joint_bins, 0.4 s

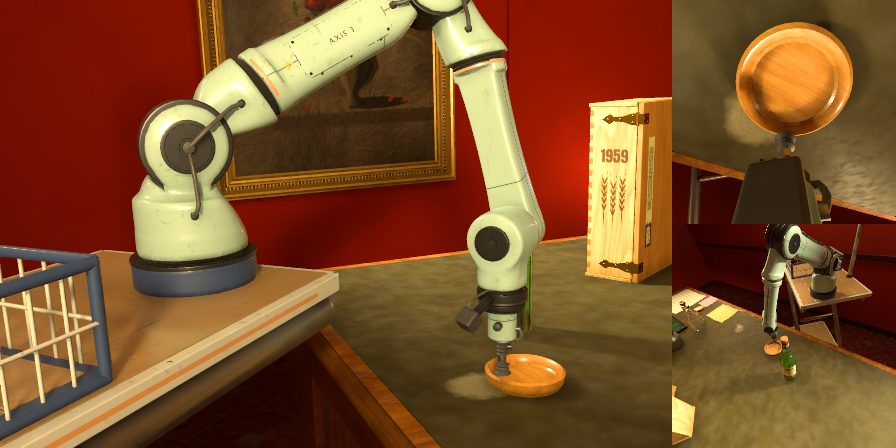R joints 45 56 -13 114 45 15 -96, 461 -438 32, 0 0 -100, 0 -100 0, 40. Camera -445 -675 441, 86 47 -19, 47 -88 -5

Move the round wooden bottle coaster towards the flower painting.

126 128 127 127 128 129 130 255
